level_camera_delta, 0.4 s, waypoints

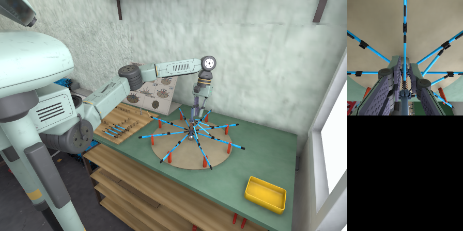R 122 437 787, -15 96 -23, 84 0 -54, 14. Base. Camera 562, 0 50 87, 100 1 0

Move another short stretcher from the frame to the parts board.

R497526496500500500500 B500500500
